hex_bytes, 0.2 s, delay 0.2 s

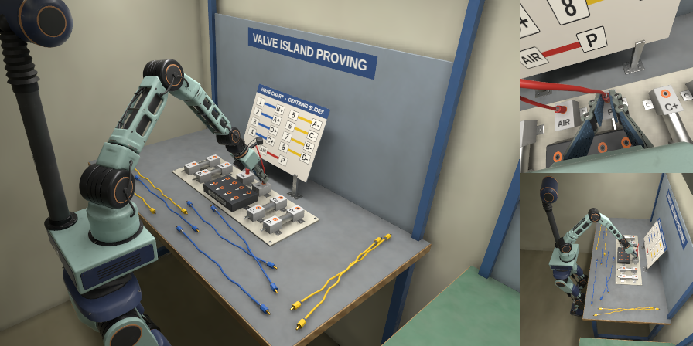R 23 821 1456, 46 81 37, 64 -1 -77, 16. Base. Camera 899, 1 48 88, 100 -2 0

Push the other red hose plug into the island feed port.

7BE7FF8518007DC7FFFFF800800800
